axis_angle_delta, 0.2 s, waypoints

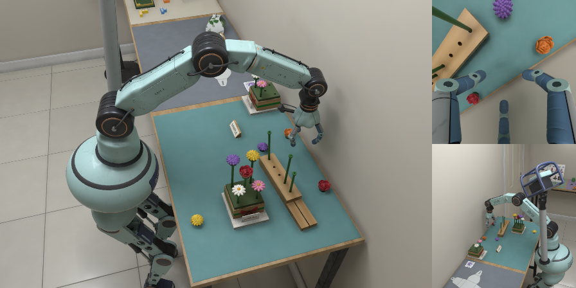R 615 55 971, 2 2 -100, 78 62 3, 72, tips 0 -44 146, 39 22 147, -38 22 146. Base. Camera 316 -913 1944, -1 69 -72, 100 1 -1

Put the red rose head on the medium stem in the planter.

position: 2.0 -4.6 -1.7; rotation: -0.03 -0.06 -1.00 8.6; gripper: 7.2; thumb: 0.0 0.0 0.0; index: 0.0 0.0 0.0; middle: 0.0 0.0 0.0
base: 0.0 0.0 0.0
